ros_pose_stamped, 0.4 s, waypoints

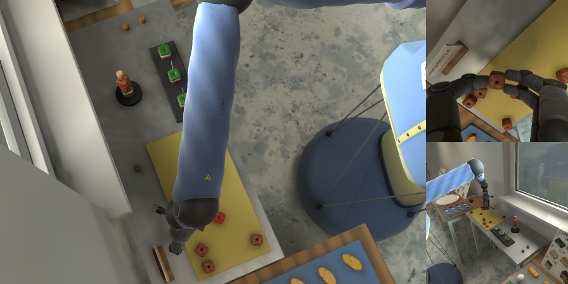R 761 179 59, 1 0 -100, -54 -84 0, 24, tips 0 -25 158, 15 22 160, -15 22 160. Base. Camera 717 325 1342, -4 -28 -96, -99 15 0
pose: {position: {x: 0.7606, y: 0.1794, z: 0.0589}, orientation: {x: 0.959, y: -0.282, z: 0.004, w: 0.000}}
gripper: {position: 0.0243}
thumb: {thumb_x: 0.0000, thumb_y: -0.0247, thumb_z: 0.1580}
index: {index_x: 0.0152, index_y: 0.0223, index_z: 0.1598}
middle: {middle_x: -0.0152, middle_y: 0.0218, middle_z: 0.1599}
base: {forward: 0.0000, left: 0.0000, turn_left: 0.000}

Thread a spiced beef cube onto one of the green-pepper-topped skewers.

pose: {position: {x: 0.7607, y: 0.0993, z: 0.1100}, orientation: {x: 0.942, y: -0.335, z: 0.002, w: 0.002}}
gripper: {position: 0.0093}
thumb: {thumb_x: 0.0000, thumb_y: -0.0209, thumb_z: 0.1566}
index: {index_x: 0.0152, index_y: 0.0185, index_z: 0.1585}
middle: {middle_x: -0.0152, middle_y: 0.0181, middle_z: 0.1586}
base: {forward: -0.0002, left: 0.0001, turn_left: 0.000}
